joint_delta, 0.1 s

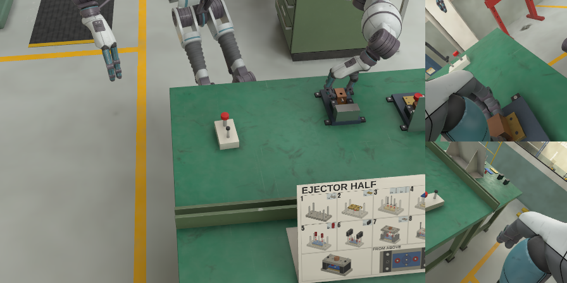R joints 54 143 -34 112 -32 33 160, 540 -605 264, 0 0 -100, 100 0 0, 119, tips 21 -14 152, 30 130 154, 6 130 155. L joints 118 43 -74 79 117 -85 -71, 801 187 57, 2 -2 -100, 29 96 -1, 30, tips 21 -32 153, 33 -82 154, 10 -82 154. Torso joints 273. Base. Camera 1982 -800 1326, -65 25 -72, 39 92 -2

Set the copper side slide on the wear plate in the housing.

L501498500496499499499487t500496499i500502500m499502499 B500500500
